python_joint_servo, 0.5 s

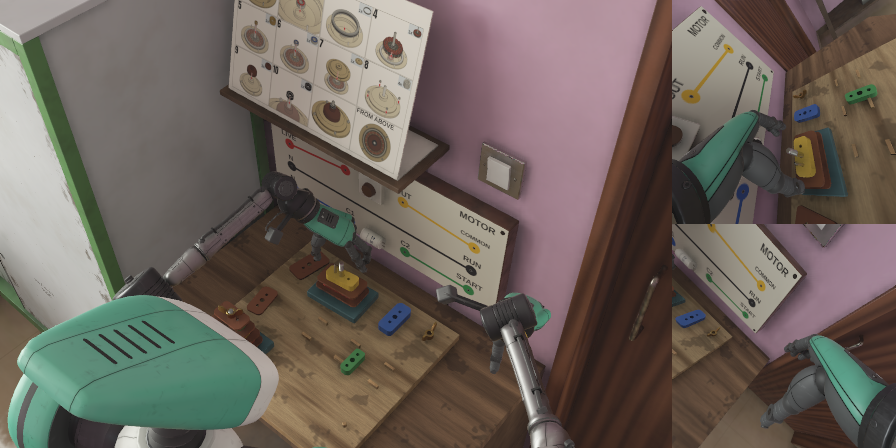R joints -10 118 22 115 91 -51 42, 507 -307 273, 0 0 -100, 100 0 0, 96, tips 15 -12 123, 21 106 124, 4 106 125, -13 107 122, -28 104 102. L joints 69 19 -40 59 76 -78 -58, 640 90 138, 12 -3 -99, -20 98 -5, 84, tips 15 2 125, 23 -100 126, 6 -95 125, -10 -40 61, -22 -39 55. Torso joints 254. Base. Camera -306 -464 1385, 60 35 -72, 48 -88 -3
right.servo_j([-0.181, 2.059, 0.379, 2.004, 1.593, -0.898, 0.741])
right.gripper.move(0.096)
right.move_thumb(0.015, -0.012, 0.123)
right.move_index(0.021, 0.106, 0.124)
right.move_middle(0.004, 0.106, 0.125)
right.move_ring(-0.013, 0.107, 0.122)
right.move_little(-0.028, 0.104, 0.102)
left.servo_j([1.201, 0.332, -0.703, 1.025, 1.318, -1.365, -1.017])
left.gripper.move(0.084)
left.move_thumb(0.015, 0.002, 0.125)
left.move_index(0.023, -0.100, 0.126)
left.move_middle(0.006, -0.095, 0.125)
left.move_ring(-0.010, -0.040, 0.061)
left.move_little(-0.022, -0.039, 0.055)
torso.move(0.254)
base.move(0.000, 0.000, 0.000)

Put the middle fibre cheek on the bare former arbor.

left.servo_j([1.115, 0.430, -0.682, 1.259, 1.151, -1.246, -0.554])
left.gripper.move(0.082)
left.move_index(0.024, -0.096, 0.126)
left.move_ring(-0.010, -0.040, 0.064)
left.move_little(-0.021, -0.039, 0.059)
